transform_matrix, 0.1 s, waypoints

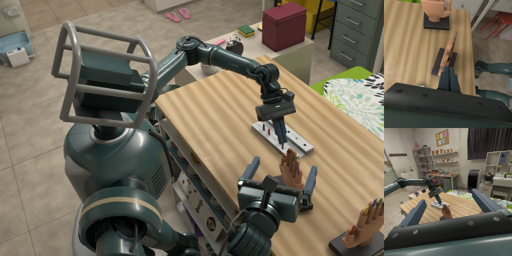R 411 -196 1241, 50 86 -7, 86 -49 13, 110. L 504 149 985, 14 -57 -81, -97 -23 -1, 1. Base. Camera 242 -760 1878, -1 75 -66, 99 -7 -10
right matrix: -0.076 0.863 0.500 0.411 0.124 -0.489 0.863 -0.196 0.989 0.128 -0.069 1.241; gripper: 0.110
left matrix: 0.186 -0.972 0.144 0.504 -0.785 -0.235 -0.573 0.149 0.591 -0.006 -0.807 0.985; gripper: 0.001
base: 0.000 0.000 0.000

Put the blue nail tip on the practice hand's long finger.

right matrix: -0.076 0.863 0.500 0.411 0.124 -0.489 0.863 -0.195 0.989 0.128 -0.069 1.241
left matrix: 0.095 -0.992 0.081 0.480 -0.800 -0.124 -0.587 0.087 0.593 -0.009 -0.805 1.038; gripper: 0.000
